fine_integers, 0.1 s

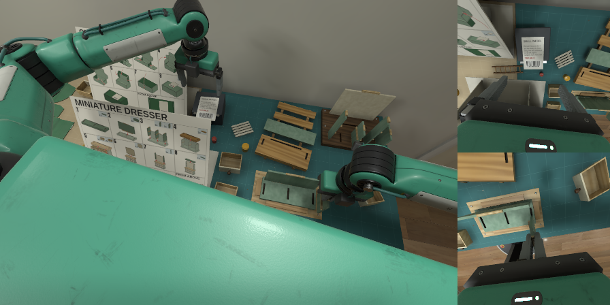R 363 -194 135, 0 0 -100, 11 -99 0, 5. L 557 260 232, 0 0 -100, 0 -100 0, 110. Base. Camera 116 20 724, 44 15 -89, 32 -95 0
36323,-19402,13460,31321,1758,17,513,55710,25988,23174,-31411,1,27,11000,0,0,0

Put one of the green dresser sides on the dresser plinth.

36713,-19337,13237,31319,1741,18,19,55733,26006,23149,-31403,5,25,11000,0,1,1
